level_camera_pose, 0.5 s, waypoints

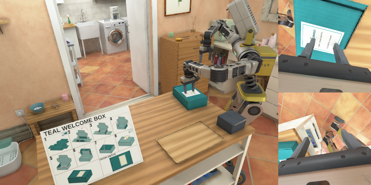R 534 599 1566, 0 100 0, 90 0 43, 90. L 327 703 1225, 9 100 2, -95 9 -28, 52. Base. Camera 800, -3 49 87, 100 6 0
R634650642500600500590500543090 L582676556509600502405509472052 B500500500

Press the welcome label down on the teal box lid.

R633650642 L582679556509600503404509472052
